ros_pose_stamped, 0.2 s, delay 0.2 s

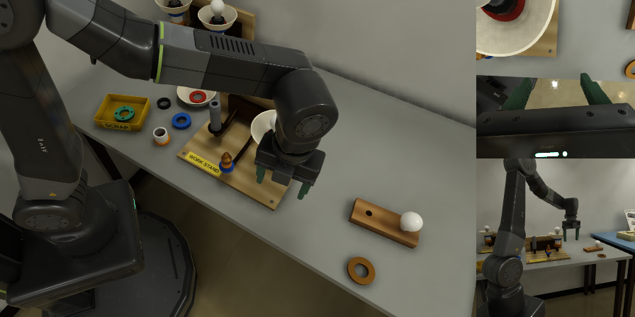R 507 -136 144, 0 1 -100, 74 -68 0, 77. Camera 320 -379 661, 20 53 -83, 95 -32 2
pose: {position: {x: 0.5071, y: -0.1363, z: 0.1443}, orientation: {x: -0.915, y: -0.402, z: -0.002, w: 0.003}}
gripper: {position: 0.0770}

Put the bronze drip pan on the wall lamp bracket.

pose: {position: {x: 0.5646, y: -0.2193, z: 0.1432}, orientation: {x: -0.925, y: -0.380, z: -0.002, w: 0.001}}
